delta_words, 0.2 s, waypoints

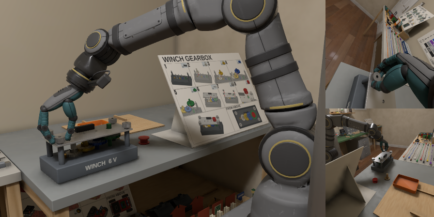R -225 190 613, 1 100 0, -96 1 -28, 17, tips 10 24 104, 20 55 106, 5 53 104. Base. Camera 290, 0 20 98, 100 1 0

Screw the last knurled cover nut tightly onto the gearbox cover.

R up 1 near 3 ccw 1 open 3t501499500i500504500m500502500 B500500500
